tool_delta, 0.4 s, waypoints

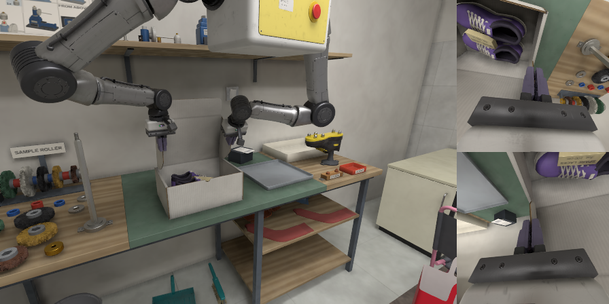R 5 248 951, -23 84 49, -91 -1 -41, 3. L -248 236 816, -2 100 5, -88 0 -47, 3. Base. Camera 499, 0 30 95, 100 1 0

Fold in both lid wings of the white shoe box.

R564499532499456501497 L543500564502455499498
